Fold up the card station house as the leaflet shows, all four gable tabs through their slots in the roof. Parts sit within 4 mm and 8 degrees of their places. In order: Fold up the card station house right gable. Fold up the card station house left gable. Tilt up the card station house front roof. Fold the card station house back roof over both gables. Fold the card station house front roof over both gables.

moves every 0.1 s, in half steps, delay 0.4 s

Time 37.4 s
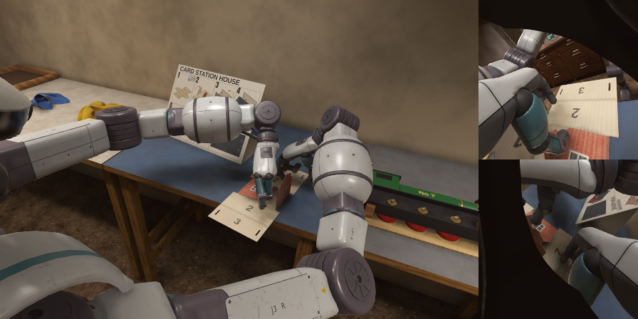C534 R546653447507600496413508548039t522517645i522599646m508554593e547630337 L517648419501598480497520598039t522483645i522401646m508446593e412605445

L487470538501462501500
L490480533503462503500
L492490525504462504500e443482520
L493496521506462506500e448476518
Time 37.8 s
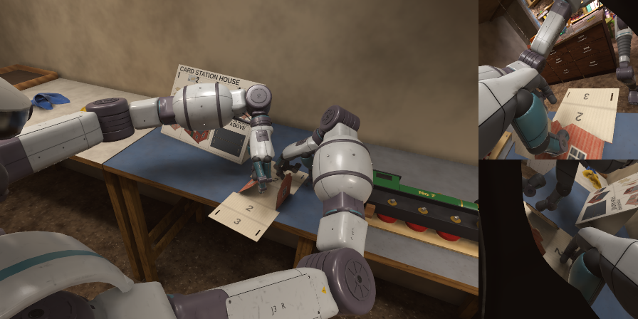C534 R546653447507600496413508548040t522517645i522600646m508554593e547630337 L515637425504598480481520596039t521483645i522401646m508446593e405600448

Ri500506501 L493496521508462506500
L492496523507462504500
L492496523507464504500
L493496521506464506500
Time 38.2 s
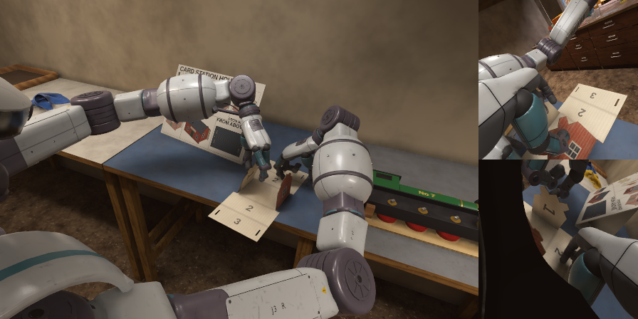C534 R546653447507600496413508548040t522517645i522600646m508554593e547630337 L512633431506599484454517587039t522483645i522401646m508446593e393597453

Ri499506502 L494496520506464506500e463464508
L492496520508462506500
L492496523508462506500
L493498521507464504500
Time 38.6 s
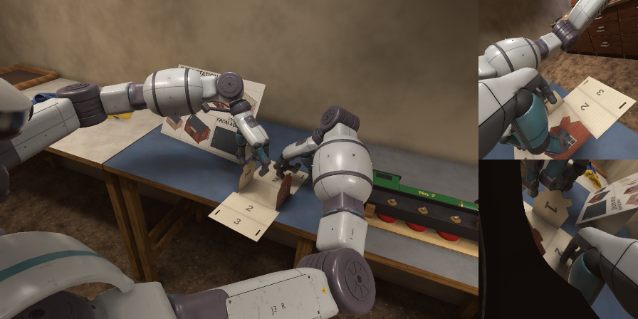C534 R546653447507600496413508548039t522517645i522599646m508554593e547630337 L510631435505600492432509572039t522483645i522401646m508446593e384592456

L489502523504472504500
L482504521504480504500
L473510524
L470514524500496500500e466498503
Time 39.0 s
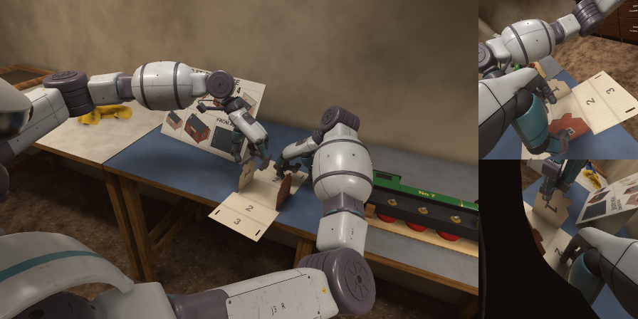C534 R546653447507600496413508548039t522517645i522599646m508554593e547630337 L508630440502600498414503551039t522483645i522401646m508446593e376585458

L473514521
L482510516500500500500
L492508508
hold
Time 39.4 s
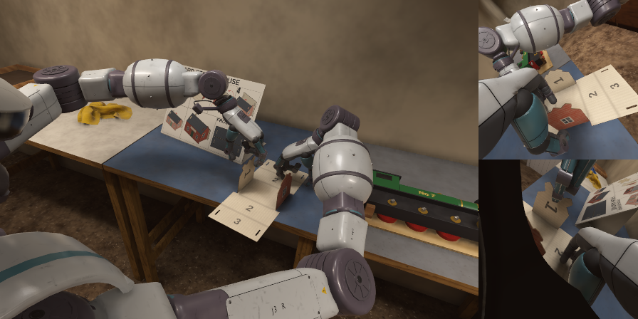C534 R546653447507600496413508548039t522517645i522599646m508554593e547630337 L504631444500600500408500540039t522483645i522401646m508446593e371581458

hold
L500502503
L497502506
hold
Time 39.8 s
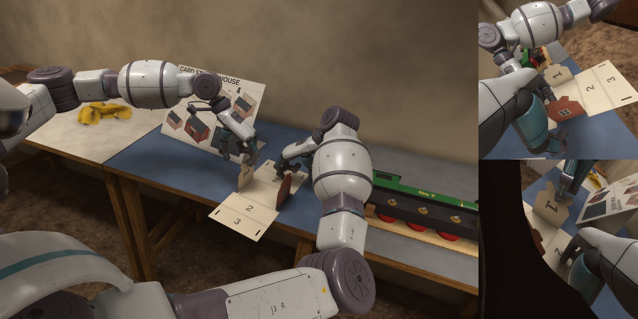C534 R546653447507600496413508548039t522517645i522599646m508554593e546630337 L500633447500600500408500540039t522483645i522401646m508446593e366582459

L500502503
L503502500
L506502497
hold
hold
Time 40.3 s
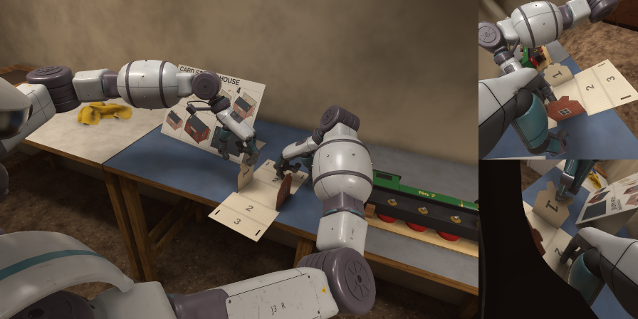C534 R546653447507600496413508548039t522517645i522599646m508554593e546630337 L500633447500600500408500540039t522483645i522401646m508446593e365582459

hold
hold
hold
L501498476500490497500
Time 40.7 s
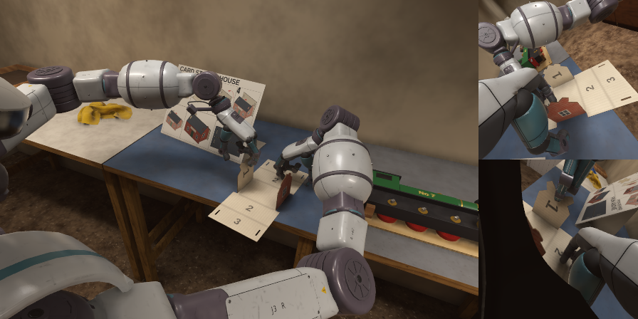C534 R546653447507600496413508548039t522517645i522599646m508554593e546630337 L500633446500600500408500540039t522483645i522401646m508446593e366582459

L500492449499478496500
L489494432500470494500e463468500
L479500431499466493500e459464499
L472506432499464493500
L473506434499462493500
L482510439499462493500
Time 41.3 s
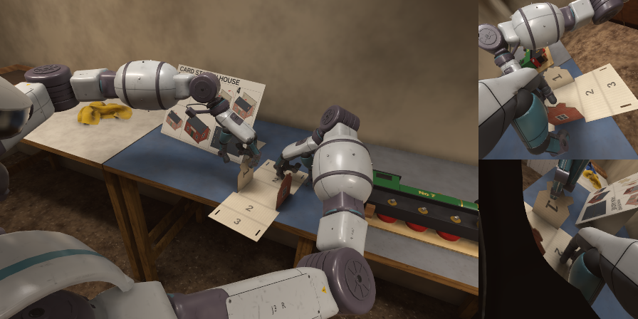C534 R546653447507600496413508548039t522517645i522599646m508554593e546630337 L500632441501600500405501533039t522483645i522401646m508446593e364580459

L490516445499464493500
L501518456500464494500e516502501
L508520463503462494500e533504501
L513522465503462494500
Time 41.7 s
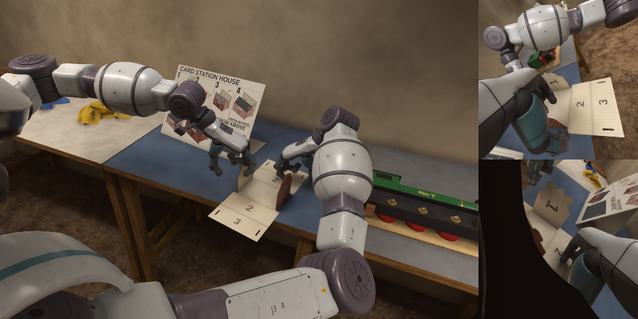C534 R546653447507600496413508548039t522517645i522599646m508554593e547630337 L495632426506600501400506507039t522483645i522401646m508446593e356573458

Ri500507502 L514524466503464494500
L514524466503464494500
L514522466503462494500e569518496
L514524466503462494500
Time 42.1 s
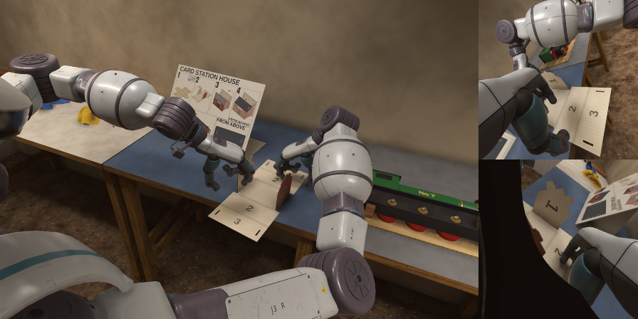C534 R546653447507600496413508548039t522517645i522599646m508554593e547630337 L494635416511599503403511480039t522483645i522401646m508446593e359574458

L514522466504464496500
L513524467503464497500
L513522470503466497500e582516483
L510518476503474497500e568510483
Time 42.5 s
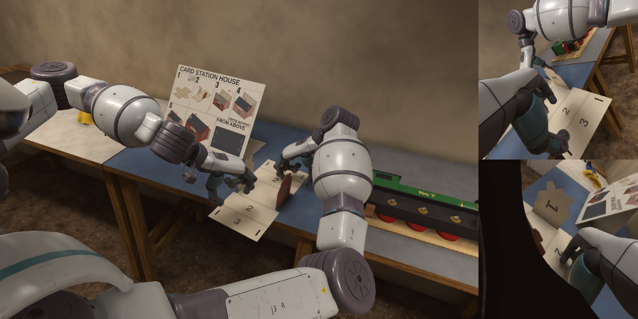C534 R546653447507600496413508548039t522517645i522599647m508554593e547630337 L497640409514599508412516455039t522483645i522401646m508446593e371579458

L507512484503484500500
L503508494501492501500
hold
hold
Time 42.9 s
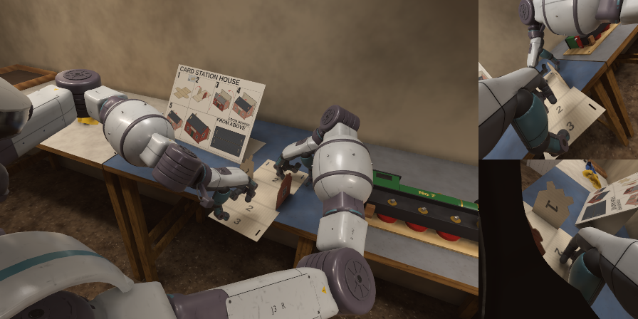C534 R546653447507600496413508548039t522517645i522599647m508554593e547630337 L499644402515598513427520434039t522483645i522401646m508446593e387583455

Ri499507501 L501502501
L501506501
L501524504
L501542507
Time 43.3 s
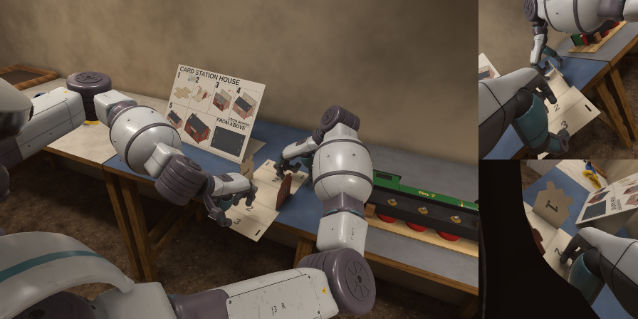C534 R546653447507600496413508548039t522517645i522599647m508554593e547630337 L500645400514598516433521429039t522483645i522401646m508446593e393584454

L503538508e497522500
Ri499506501 L504524507e500508500
L507510510e500498500
L508504511
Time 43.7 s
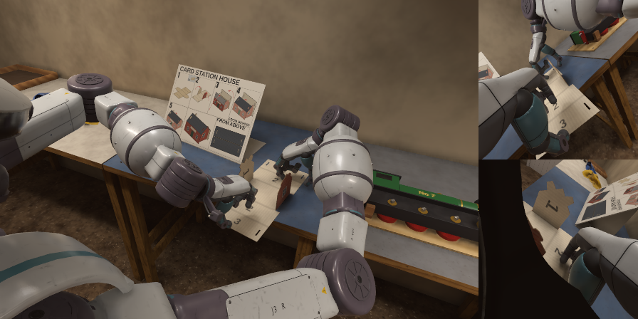C534 R546653447507600496413508548040t522517645i522600646m508554593e547630337 L500648400514598516433521429039t522483645i522401646m508446593e393586454

L508500514
L506500511
Ri499506502 L506494508
L504484507t499499499
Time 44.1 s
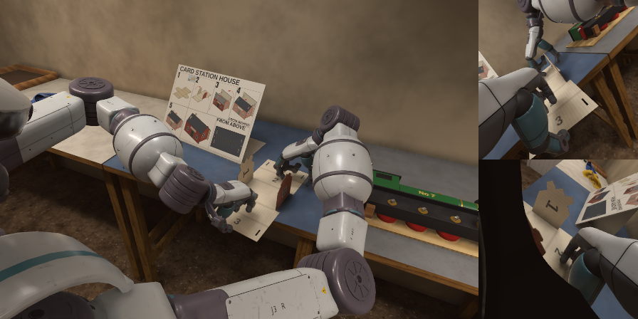C534 R546653447507600496413508548040t522517645i522599646m508554593e547630337 L501652402514598516433521429039t522483645i522401646m508446593e393589454

L504472507
L507460510e496474501
L510448516t498497499e493464501
L514440523e494460500
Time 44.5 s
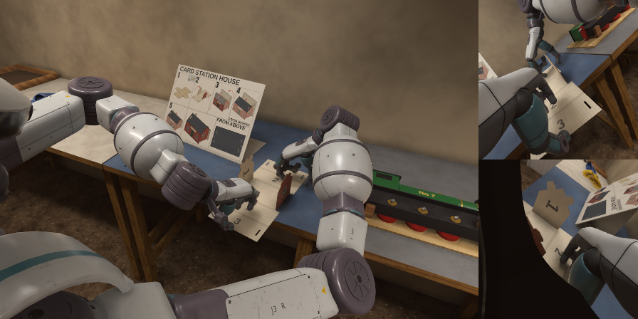C534 R546653447507600496413508548039t522517645i522599646m508554593e547630337 L502651403514598515432521429041t523485646i522401646m508446593e393588454

L520438531t498495498e490458501
L521444533
L516464524t498495498
hold
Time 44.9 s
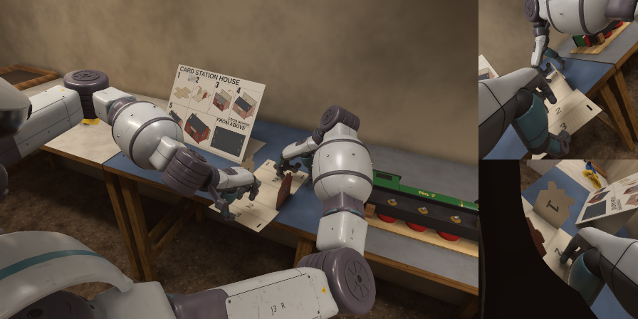C534 R546653447507600496413508548039t522517645i522599647m508554593e546630337 L503641405514598515432521429042t523486646i522401646m508446593e392583454

L504504507t499497499
hold
Ri500506501 L504502510t499497500
L514484525
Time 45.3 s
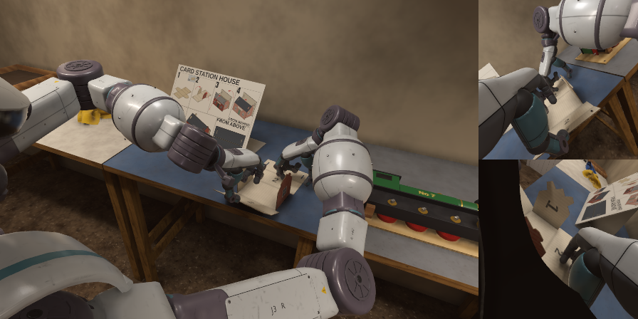C534 R546653447507600496413508548039t522517645i522599647m508554593e546630337 L506632409514598515433520429039t522483644i522401646m508446593e390576454

L527466544
L537462557e496478499
L538468561e496480499
L540478562e499488499
L538486561e501496499
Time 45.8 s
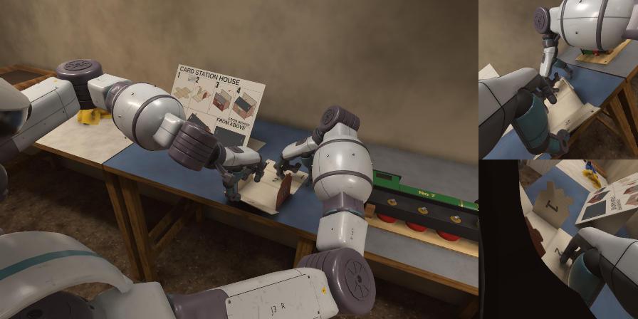C534 R546653447507600497413508548040t522517645i522600647m508554593e546630337 L507630410514598515433520429040t522483645i522401646m508446593e390576454

L534496557t499500500e500500500
L530502547t499501501e504502499
L518504530
Lt500502501
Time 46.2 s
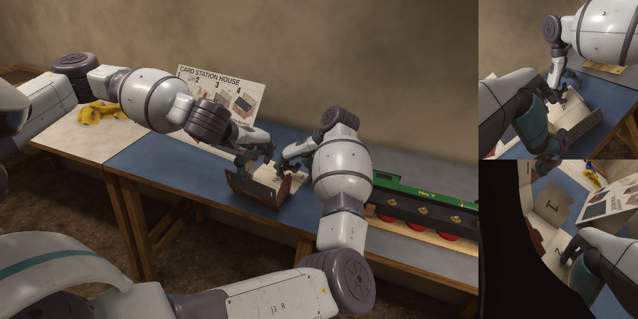C534 R546653447508600496413508548040t522517645i522600646m508554593e546630337 L514621421513598515433520429037t522481644i522401646m508446593e389571454

Lt500502501
Ri500505501 Lt500502501
L500506500t500502501
L489506480t501502500
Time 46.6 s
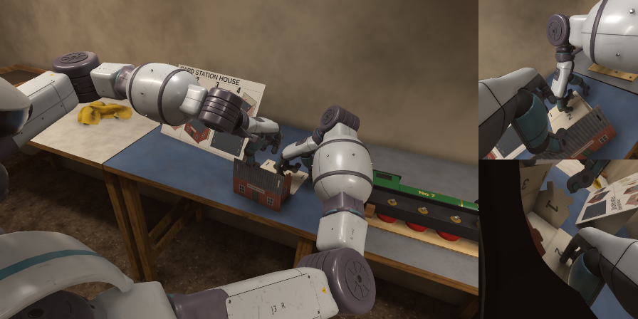C534 R546653447507600496413508548039t522517645i522599646m508554593e546630337 L519620430514598515433520429037t521481644i522401646m508446593e390571454

L476506459
L467508445t501501500e496498501
R500516500 L466508443e501494499
R501510501 L467504448e501492499
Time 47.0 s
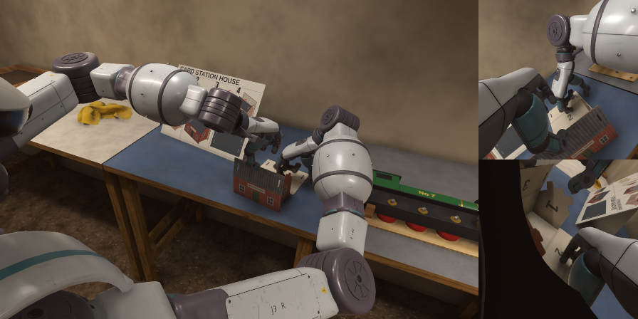C534 R546653447507600496413508548039t522517645i522599646m508554593e546630337 L519620430514598516433521429039t521483645i522401646m508446593e390571454

R503500503 L470498456500502503500t500499500e503492497
R506482508497502497500 L477490472501508504500e492484500
R507466513499506496500i499504501 L484488487503516508500
R504460516499514496500i500498500 L489492503507524513500
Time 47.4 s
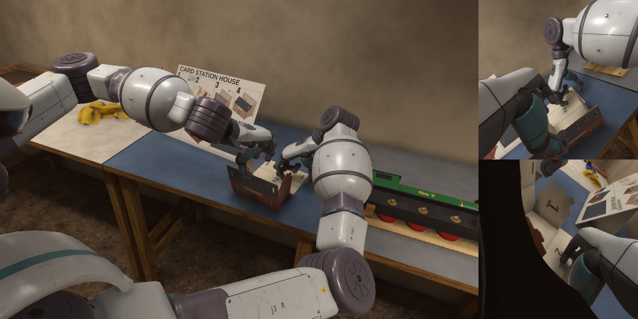C534 R546653447507600496413508548039t522517645i522599646m508554593e546630337 L513621420515598516433522429040t522484646i522401646m508446593e389571454

R501472516497522497500i500496499 L492498511510528516500
R500486517497530500500i500495499 L496504516508532517500
R500496517499534499500 L496506516508532517500
R499502518499534499500 L496504516510532516500e477486503
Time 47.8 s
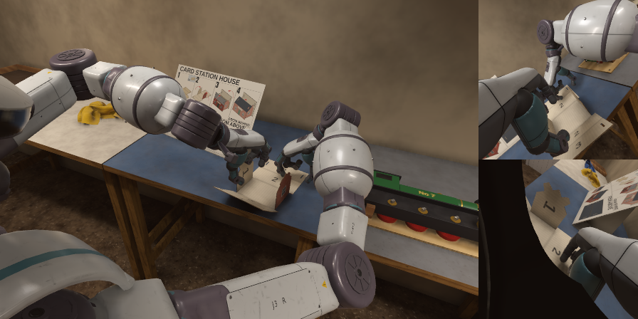C534 R547650449508600495414510549042t522517645i522604647m508554593e546627339 L508620413513598517428521434040t522483646i522401646m508446593e387568454

R497500517499534499500 L494504514510532516500e477484503
R496500516499534499500 L494504514507532516500e482486501
R497498517499534499500 L494504517508532514500e482488501
R497502517499534499500 L494504517510532516500
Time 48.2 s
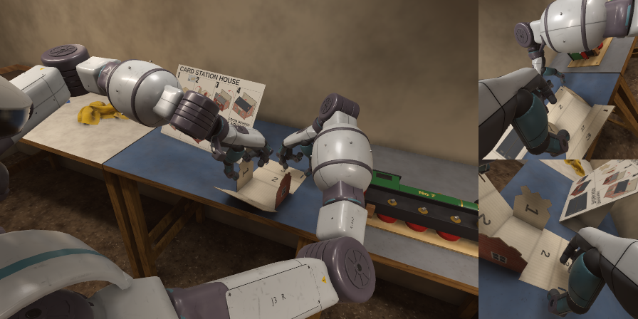C534 R547646452508599491425512566040t522517645i522600647m508554593e546626340 L506620416505597522413515453040t522483646i522401646m508446593e383566455

R499500518499534499500 L493504516510532516500
R499504516499534499500 L493506513508532517500
R499500518499534499500 L494504514508532517500
R497500517497534497500e503500503 L494504514510532516500
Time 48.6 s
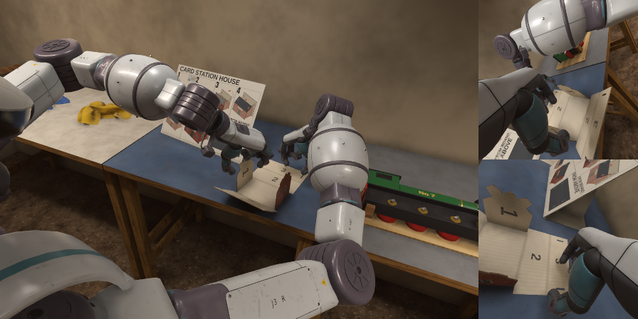C534 R547646455506599487444514582039t522517645i522599647m508554593e546627340 L505621419500596528403507475040t522483646i522401646m508446593e379563455

R497500517497534497500e503498506 L494504514508532514500e493488499
R499500516499536499500 L493506516510532516500
R499498518499534499500 L493502516510532516500
R497500517499534499500 L493506513508532517500
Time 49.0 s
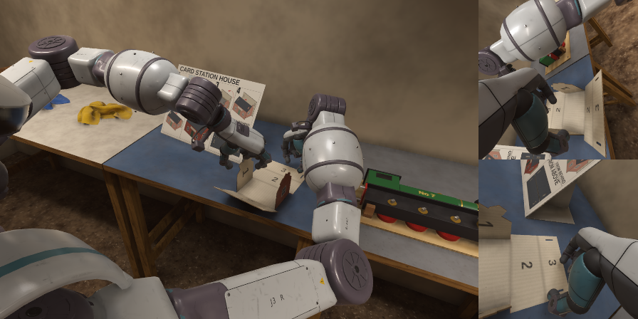C534 R546646459503599484467516593039t522517645i522599647m508554593e545627340 L503621423496593536400496499040t522483646i522401646m508446593e377561455

R497500517499534499500 L493506516508530517500
R499502516499532499500 L496516516508526514500
R500502514497530497500 L499526516507520510500
R499502510497522497500 L501532513503512506500e504510501
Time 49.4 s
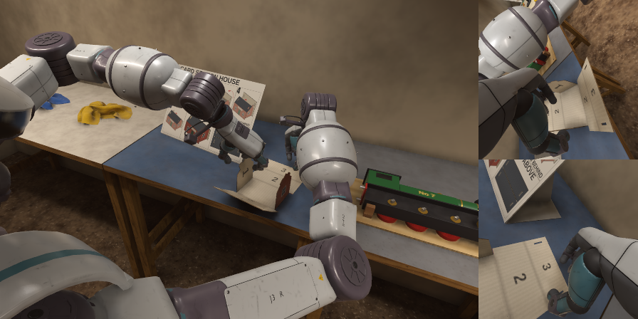C534 R546646462500598481492519598039t522517645i522599647m508554593e545627342 L502622426496590544404484522039t522483646i522401646m508446593e376559454

R499500507499514499500 L504530510501506504500
R499500504501508499500 L503518506
hold
R500500500500500500500
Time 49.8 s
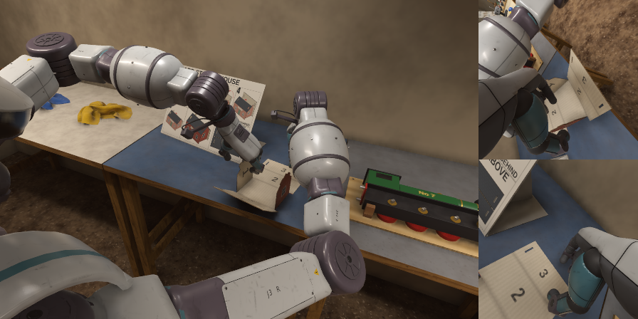C534 R545646466496598480516520597039t522517645i522599647m508554593e543627345 L501625430496586550412473539039t522483646i522401646m508446593e377560455

hold
hold
hold
hold
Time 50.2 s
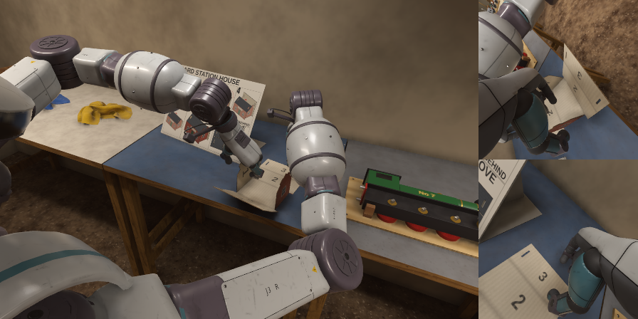C534 R545646467495598480523520595039t522517645i522599647m508554593e543627346 L501629431496586551413471541039t522483646i522401646m508446593e378561455

R499498499 L499498499
R497498497
hold
R500500500
hold
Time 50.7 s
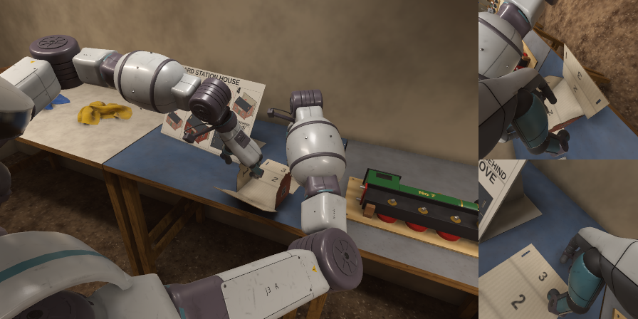C534 R545646467495598480523521595039t522517645i522599647m508554593e543627346 L501629431496586551413471541039t522483646i522401646m508446593e378561455

hold
R497516500 L506542511
R496530499 L511582523500502500500e510546507
R497534500 L513598527e508554508
R500522500 L513580521e508544506
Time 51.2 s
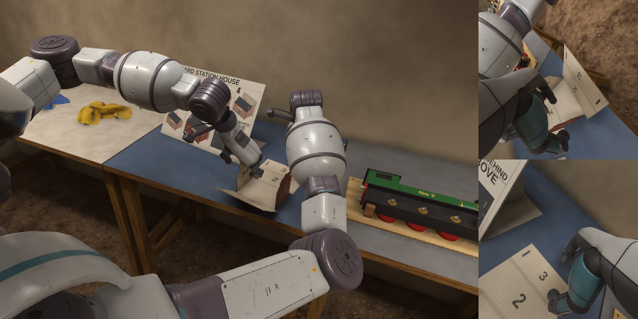C534 R545646467495598480523521595039t522517645i522599647m508554593e543627346 L501629431496586551413471541039t522483646i522401646m508446593e377561455

R499514496 L508560511e508530503
R499504496 L506534506
R497504497 L501522501
R499508499 L500518503
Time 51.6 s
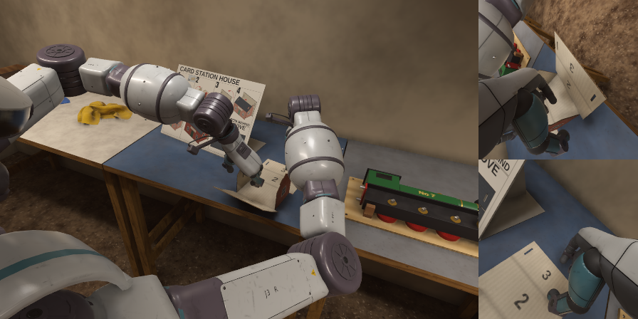C534 R544650467495598480523521595039t522517645i522599647m508554593e542629345 L503642435496586551414471542039t522483646i522401646m508446593e379568456

R497506497 L499516504500500500500
R494504492
R493502490 Li500497501
R494500492
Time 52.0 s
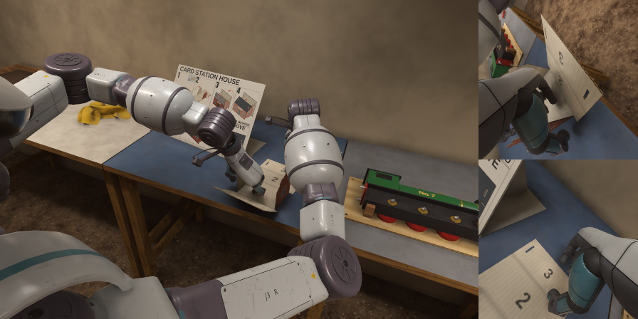C534 R544652466495598480523521595039t522517645i522599647m508554593e542630344 L505650436496586551414472542039t522483646i522402646m508446593e381573456

R497494494 L497514503i499496502
R500484497
R499470499
R496460496i500497499 Li499495502
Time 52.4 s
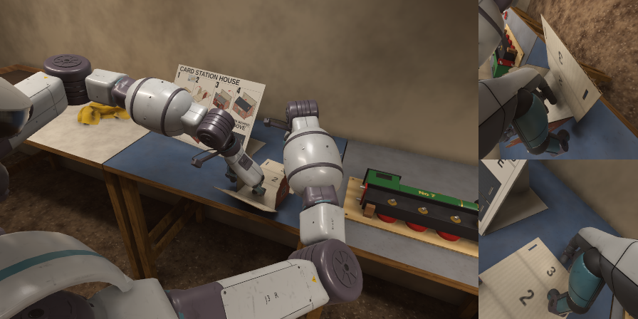C534 R543653464495598480523520595039t522517645i522599647m508554593e543631343 L505651436498586551413473542038t522483645i522403645m508446593e380574456

R493452490
R490448484i501496499e513474499 Li499494502
R486444480i501495500
R483446475i501494500 Li499493502
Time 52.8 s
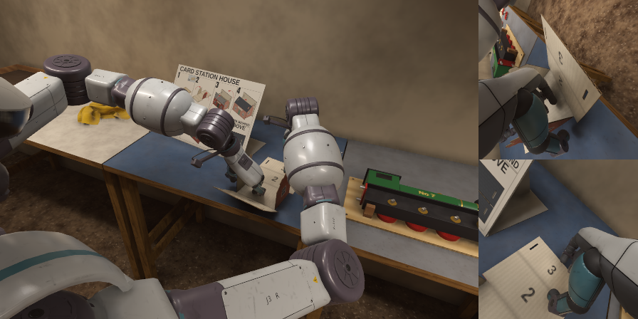C534 R542649463495598480523520595041t522517645i522601647m508554593e543630343 L505651436498586550413474542038t522483645i522403646m508446593e380574456

R479452470499500501500i501493500
R476456467 Li499493502
R476464465i501492499 Li499492502
R477472466i501492499
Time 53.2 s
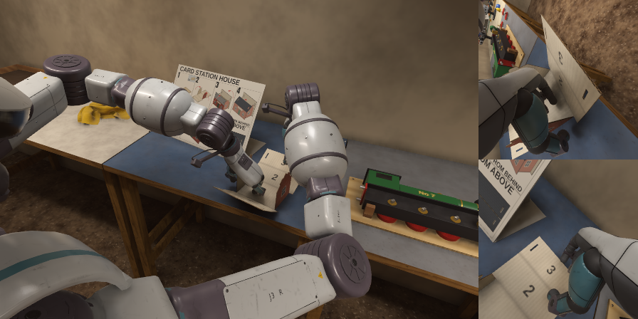C534 R540638460496598481523520595041t522517645i522602646m508554593e546625342 L505651436498586550413474542038t522483645i522403646m508446593e380574456

R480484472i501493500
R487492482i501494500 Li499492501
R504496507
R523500534 Li499491501
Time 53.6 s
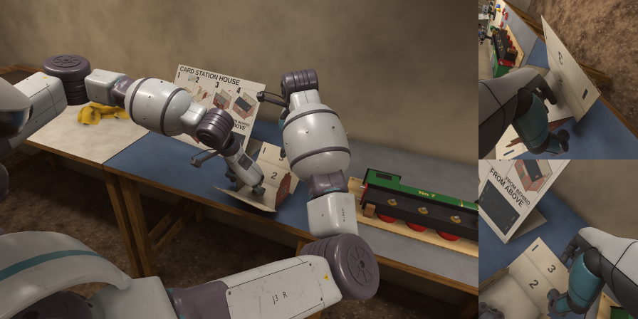C534 R536627453496598481523519595040t522517645i522601646m508554593e548623340 L505651436498586550413474542038t522483646i522402646m508446593e380574456

R538522555i500502501
R544550561497500500500i499505501
R544578555494498500500 Li499491501
R538590547493496501500
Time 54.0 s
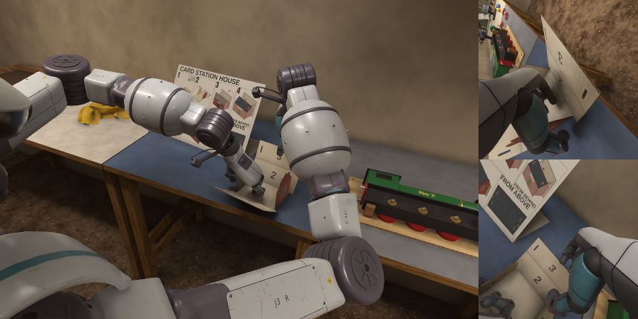C534 R533623450496598481523520595037t522517645i523595646m508554593e549622339 L505650436498586551413474542039t522483646i522402647m508446593e380574456

R531586534493496501500e486510517
R524570524494496500500 Li499490501
R516540513
R507516507500500500500
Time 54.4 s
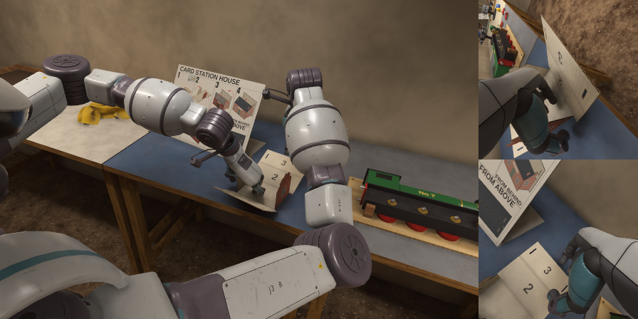C534 R541631461495597478522523595039t522517645i522598647m508554593e545621346 L505650436498586551413474542039t522483646i522402646m508446593e380574456

hold
hold
R501504501 Li499490502
hold
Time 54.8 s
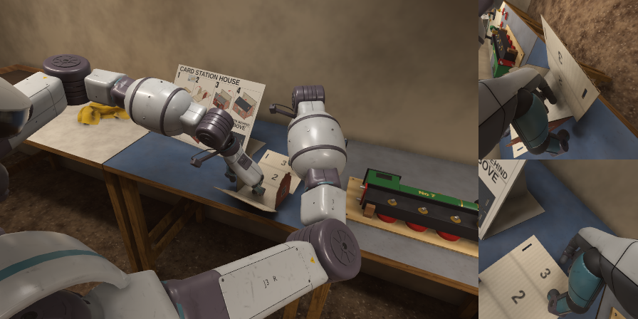C534 R545645466494596473520528594039t522517645i522599647m508554593e542623349 L505651436498586550413474542039t522483646i522401646m508446593e380574456

R503506503
hold
R503506503
hold
Li499489502
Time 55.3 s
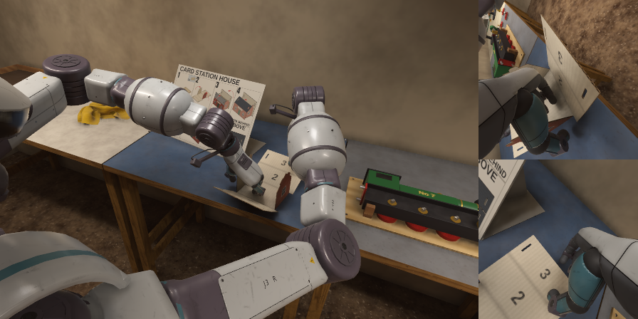C534 R545645466494596473520527594039t522517645i522599647m508554593e542623349 L505651436498586550413474542039t522483646i522401646m508446593e380574456

hold
R496506493
R484510476 Li499489501
R480512469
R490508482
R497494494499496501500
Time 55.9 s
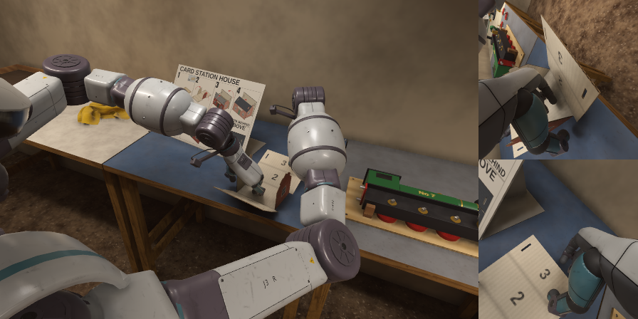C534 R546646466494596473520527594039t522517645i522599647m508554593e542623349 L505650436498586550413474542039t522483646i522401647m508446593e380574456

R496474493499492501500
R493454484500488500500
R489444475500486500500 Li499488501
R486442466499482501500
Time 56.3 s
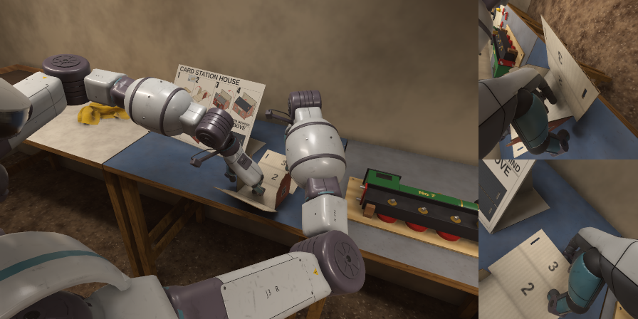C534 R542647461495596474520527594039t522517645i522599647m508554593e544627345 L505650436498586551413474542039t522483646i522401646m508446593e380574456

R480442458499478501500
R473448451499480501500e520484477
R469456446499486501500e520490472
R466468446499492501500i500500499e517496472
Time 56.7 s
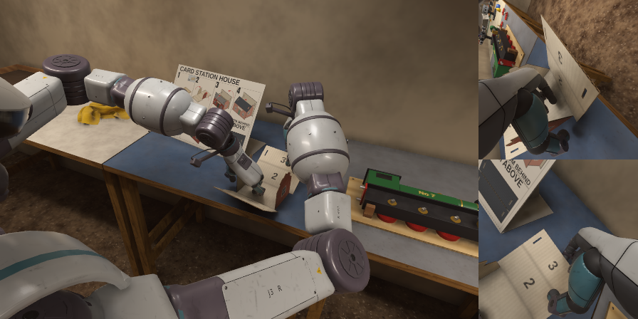C534 R541638458497596473512527596039t522517645i522599647m508554593e545624344 L505650436498586550413474542039t522483646i522401646m508446593e380574456

R467478451499496501500e521488465
R470488453e525480460
R473494459e520488466
R476500465
